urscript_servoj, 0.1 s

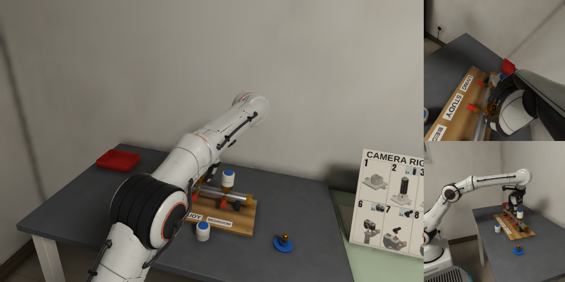R joints 28 35 51 -2 118 -135, 676 -167 104, 3 -1 -100, 34 94 0, 27, tips 20 41 176, 34 91 178, 8 89 177, -14 61 80, -31 59 72. Torso joints 223. Base. Camera -55 -201 595, 90 0 -44, 4 -100 8
servoj([0.4804, 0.6043, 0.8889, -0.0427, 2.0608, -2.3533])
rq_move(204)
set_thumb([0.020, 0.041, 0.176])
set_index([0.034, 0.091, 0.178])
set_middle([0.008, 0.089, 0.177])
set_ring([-0.014, 0.061, 0.080])
set_little([-0.031, 0.059, 0.072])
set_torso([0.223])
set_base([0.000, 0.000, 0.0000])

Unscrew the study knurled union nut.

servoj([0.4747, 0.6499, 0.8163, -0.1091, 2.1580, -2.4210])
rq_move(227)
set_index([0.034, 0.092, 0.178])
set_ring([-0.014, 0.062, 0.079])
set_little([-0.030, 0.059, 0.073])
set_base([0.000, 0.000, -0.0003])
